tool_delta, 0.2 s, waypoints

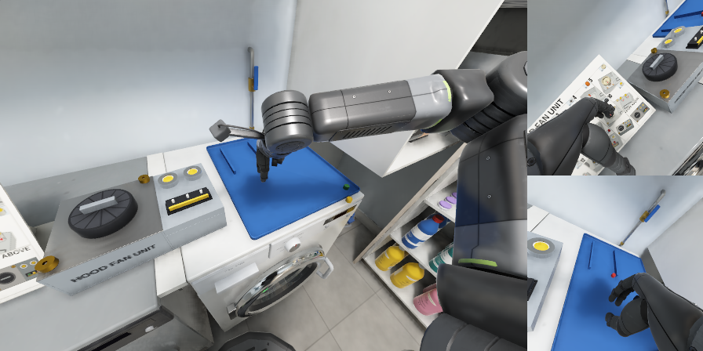R 13 308 349, -3 100 2, -5 -2 100, 19, tips 15 31 124, 24 65 125, 6 66 125, -10 41 65, -21 39 59. L -488 242 26, 0 100 0, 25 0 -97, 96, tips 15 12 123, 21 -106 124, 4 -106 125, -13 -107 122, -28 -104 102. Base. Head -20 35. Camera 447, 3 67 74, 100 -5 0

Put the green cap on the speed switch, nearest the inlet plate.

R414519518499498553503t499496501i500500501m500500501r500500500l500500501 L499500500500500499500 B500500500 E503500
